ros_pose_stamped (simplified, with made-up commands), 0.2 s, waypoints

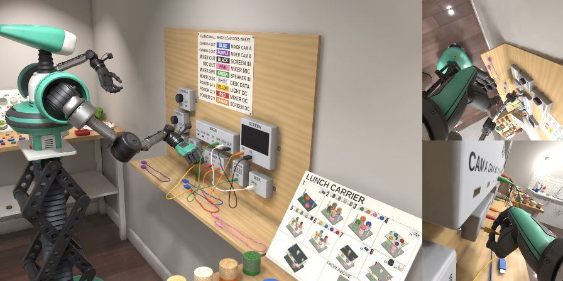R 568 -292 104, 40 -35 -85, -7 -93 35, 0, tips 18 35 107, 19 55 108, 7 45 62, -11 43 55, -22 42 50. L 406 253 408, 35 -91 -21, -10 -25 96, 20, tips 15 -29 124, 21 -64 125, 4 -65 125, -12 -65 122, -28 -67 109. Base. Camera -350 -1844 737, 51 82 -28, 85 -53 1
right_pose: {position: {x: 0.5683, y: -0.2917, z: 0.1041}, orientation: {x: 0.961, y: 0.003, z: 0.210, w: 0.181}}
right_gripper: {position: 0.0001}
right_thumb: {thumb_x: 0.0176, thumb_y: 0.0351, thumb_z: 0.1068}
right_index: {index_x: 0.0186, index_y: 0.0552, index_z: 0.1083}
right_middle: {middle_x: 0.0067, middle_y: 0.0452, middle_z: 0.0620}
right_ring: {ring_x: -0.0107, ring_y: 0.0432, ring_z: 0.0554}
right_little: {little_x: -0.0222, little_y: 0.0422, little_z: 0.0505}
left_pose: {position: {x: 0.4063, y: 0.2534, z: 0.4078}, orientation: {x: 0.773, y: 0.072, z: 0.172, w: 0.606}}
left_gripper: {position: 0.0200}
left_thumb: {thumb_x: 0.0145, thumb_y: -0.0292, thumb_z: 0.1240}
left_index: {index_x: 0.0210, index_y: -0.0639, index_z: 0.1249}
left_middle: {middle_x: 0.0041, middle_y: -0.0646, middle_z: 0.1251}
left_ring: {ring_x: -0.0125, ring_y: -0.0646, ring_z: 0.1217}
left_little: {little_x: -0.0277, little_y: -0.0674, little_z: 0.1092}
base: {forward: 0.0000, left: 0.0000, turn_left: 0.000}

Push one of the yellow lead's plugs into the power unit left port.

right_pose: {position: {x: 0.5668, y: -0.2917, z: 0.1039}, orientation: {x: 0.961, y: 0.003, z: 0.209, w: 0.181}}
right_gripper: {position: 0.0000}
right_thumb: {thumb_x: 0.0186, thumb_y: 0.0496, thumb_z: 0.0988}
right_index: {index_x: 0.0221, index_y: 0.0402, index_z: 0.0983}
right_middle: {middle_x: 0.0067, middle_y: 0.0446, middle_z: 0.0620}
right_ring: {ring_x: -0.0100, ring_y: 0.0427, ring_z: 0.0557}
right_little: {little_x: -0.0223, little_y: 0.0421, little_z: 0.0509}
left_pose: {position: {x: 0.4062, y: 0.2534, z: 0.4078}, orientation: {x: 0.773, y: 0.073, z: 0.172, w: 0.606}}
left_gripper: {position: 0.0203}
left_thumb: {thumb_x: 0.0146, thumb_y: -0.0290, thumb_z: 0.1240}
left_index: {index_x: 0.0210, index_y: -0.0640, index_z: 0.1249}
left_little: {little_x: -0.0276, little_y: -0.0672, little_z: 0.1092}
